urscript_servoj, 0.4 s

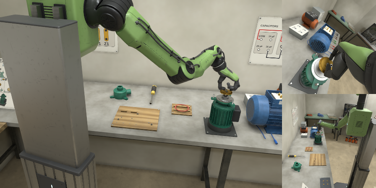R joints 26 37 65 -79 65, 520 -565 212, 0 0 -100, 20 -98 0, 9, tips 17 30 106, 18 64 108, 6 43 74, -10 40 66. Torso joints 923. Base. Camera -685 -543 767, 83 31 -46, 35 -94 2
servoj([0.4482, 0.6537, 1.1317, -1.3729, 1.1406])
rq_move(231)
set_thumb([0.017, 0.030, 0.106])
set_index([0.018, 0.064, 0.108])
set_middle([0.006, 0.043, 0.074])
set_ring([-0.010, 0.040, 0.066])
set_torso([0.923])
set_base([0.000, 0.000, 0.0000])

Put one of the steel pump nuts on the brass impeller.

servoj([0.4465, 0.6504, 1.1289, -1.3687, 1.1424])
rq_move(230)
set_thumb([0.017, 0.029, 0.106])
set_ring([-0.010, 0.040, 0.067])
set_base([0.000, 0.000, 0.0003])
